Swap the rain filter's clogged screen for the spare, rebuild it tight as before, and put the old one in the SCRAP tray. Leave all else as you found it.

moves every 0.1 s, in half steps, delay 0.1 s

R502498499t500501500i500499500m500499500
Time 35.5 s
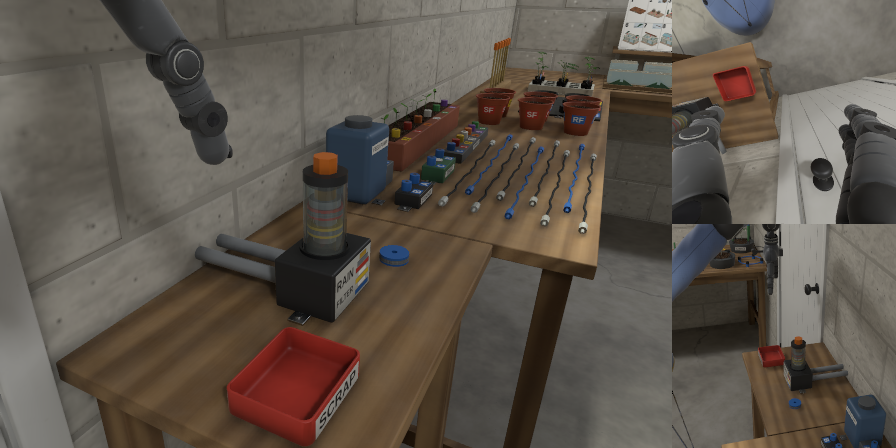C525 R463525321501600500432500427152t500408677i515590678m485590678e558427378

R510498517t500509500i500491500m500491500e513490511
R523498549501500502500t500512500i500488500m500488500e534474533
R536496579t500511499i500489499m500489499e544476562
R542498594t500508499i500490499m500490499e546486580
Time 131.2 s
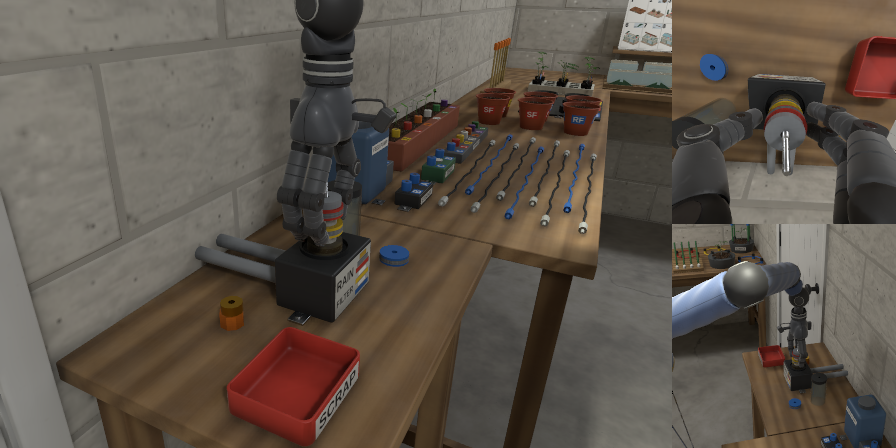C525 R498570403500600500455500411057t500460677i515539678m485539678e591449449

Rt500505500m500495500
Rt500505500i500495500m500495500
Rt500505500m500495500
Rt500505500i500496500m500495500
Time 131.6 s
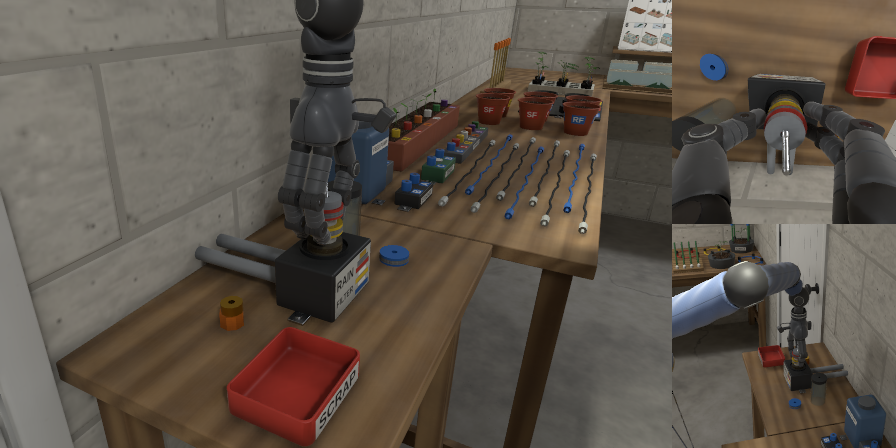C525 R498570403500600500455500411044t500467677i515533678m485532678e591449449

Rt500505500i500496500m500495500
Rt500499500i500495500m500501500
Rt500504499i500498500m500497499
Rt500509497i500495498m500493498
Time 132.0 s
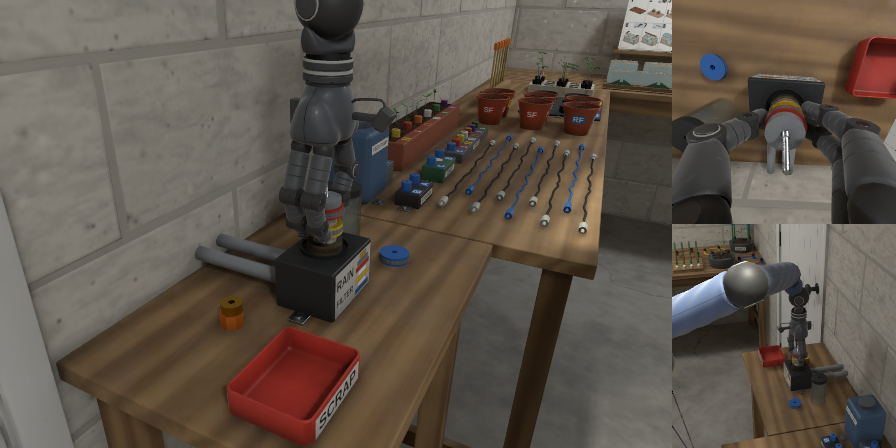C525 R498570403500600500455500411040t500468677i515531678m485530678e591449449

Rt500514496i500493498m500491498
Rt500510497i500494498m500493498
R501482497i500493498m500492498
R501458497
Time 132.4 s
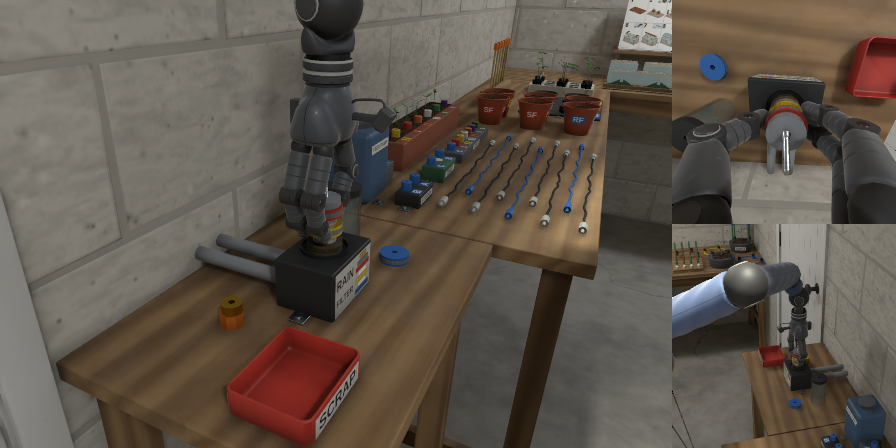C525 R498569403500600500455500411038t500470676i515531678m485530678e592448449

R501430497
R500412496500502500500e521456480
R502406496t500510497e524448474
R501410495t500512497i500492498m500491498e525434460
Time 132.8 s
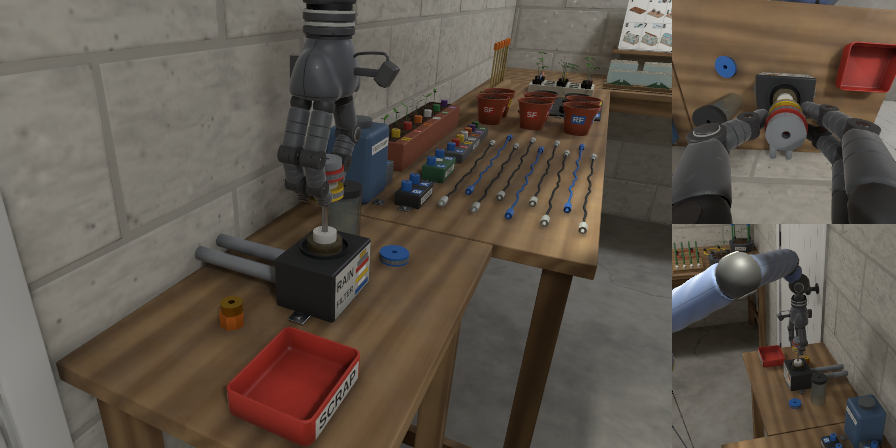C525 R498552403499600500454500411038t500470676i515531678m485530678e597439445

R516432484t500513496i500490497m500490497e530438464
R542458465t500514496m500489497e533460485
R564494450e532490511
R570524446i500490498e523510523
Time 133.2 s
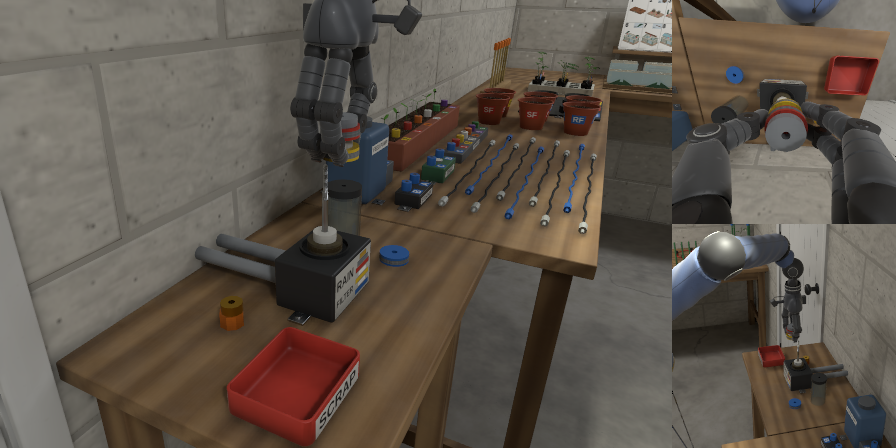C525 R506543397499600501454500411037t500470676i515531677m485530678e604429441

R564554450e507526528
R548578460e491538528
R534594471e478548529
R523598479e470554527
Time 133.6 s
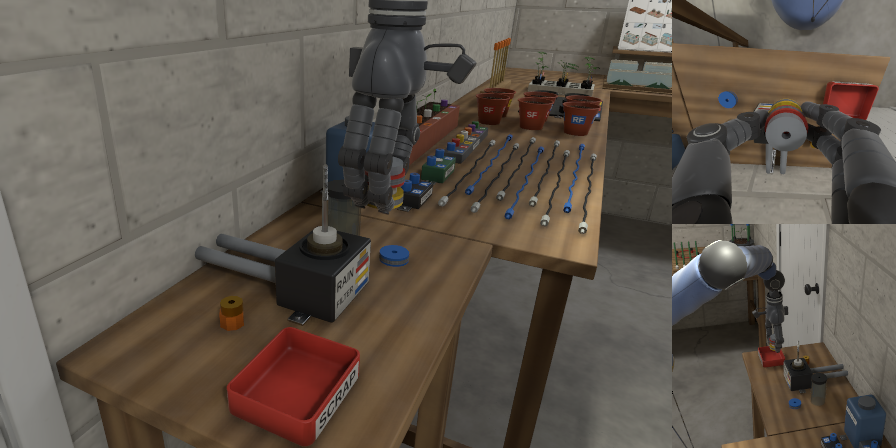C525 R517558388500600501454500411037t500470676i515531678m485530678e603436446

R517600485e464558526
R512602488e463562524
R508598493e462564523
R504594495e463564520
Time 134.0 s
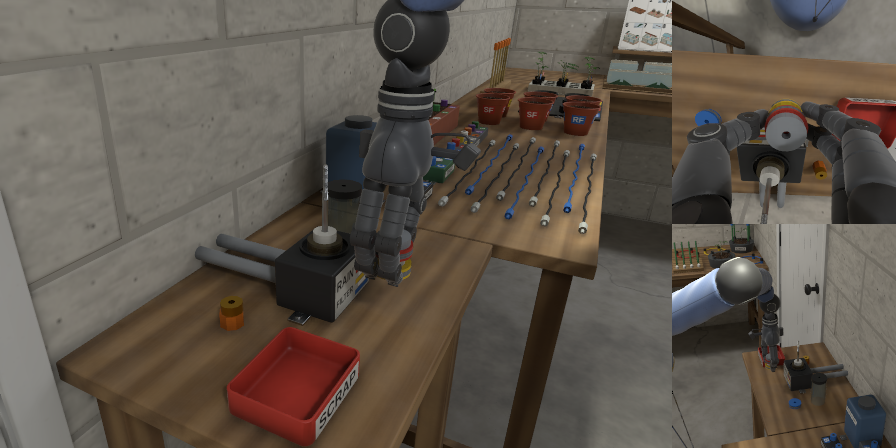C525 R520581386500600500454500411037t500470676i515531678m485530678e595448450

R501578497e469566523
R501558497e478562522
R501532497
R501512497
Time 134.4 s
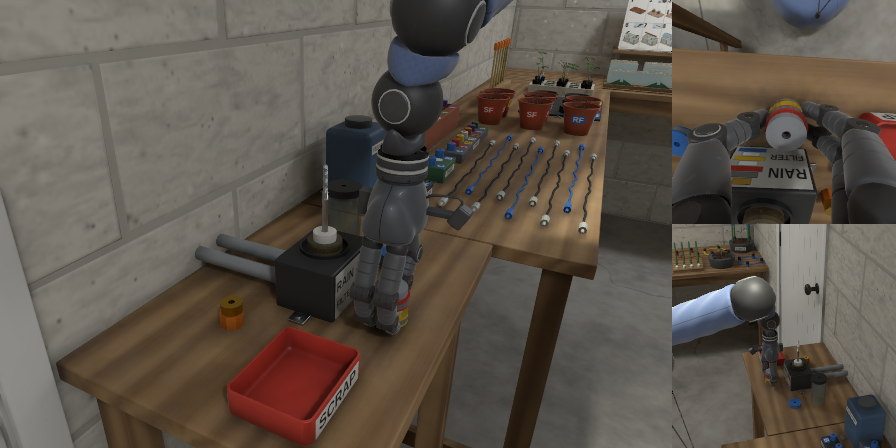C525 R520594386500600500454500411037t500470676i515531678m485529678e590459454

hold
hold
R499498498
hold
hold
